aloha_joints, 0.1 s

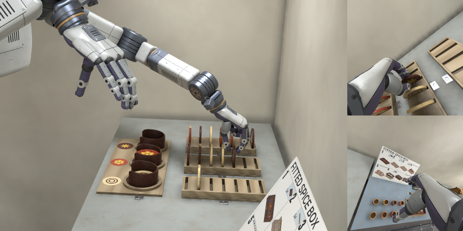R joints 74 46 -53 108 -124 95 -132, 586 -215 1217, 0 0 -100, 100 0 0, 96, tips 15 -12 123, 21 106 124, 4 106 125, -13 107 122, -28 104 102. L joints 42 50 -56 72 35 -50 52, 639 431 877, 0 0 -100, -93 -38 0, 15, tips 15 -32 124, 24 -62 126, 6 -62 125, -10 -40 66, -21 -39 60. Torso joints 819. Base. Camera 1105 -1005 1511, -40 85 -33, 90 44 2
[0.740, 0.870, -0.978, 1.254, 0.608, -0.867, 0.913, 0.15, 0.015, -0.032, 0.124, 0.024, -0.062, 0.126, 0.006, -0.062, 0.125, -0.010, -0.040, 0.066, -0.021, -0.039, 0.060, 1.298, 0.802, -0.921, 1.878, -2.159, 1.654, -2.297, 1.00, 0.015, -0.012, 0.123, 0.021, 0.106, 0.124, 0.004, 0.106, 0.125, -0.013, 0.107, 0.122, -0.028, 0.104, 0.102, 0.819, 0.000, 0.000, 0.000]

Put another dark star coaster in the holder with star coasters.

[0.740, 0.870, -0.978, 1.254, 0.607, -0.867, 0.913, 0.04, 0.015, -0.037, 0.124, 0.024, -0.055, 0.125, 0.006, -0.057, 0.125, -0.010, -0.040, 0.066, -0.021, -0.039, 0.060, 1.297, 0.803, -0.921, 1.878, -2.159, 1.653, -2.297, 1.00, 0.015, -0.012, 0.123, 0.021, 0.106, 0.124, 0.004, 0.106, 0.125, -0.013, 0.107, 0.122, -0.028, 0.104, 0.102, 0.819, 0.000, 0.000, 0.000]
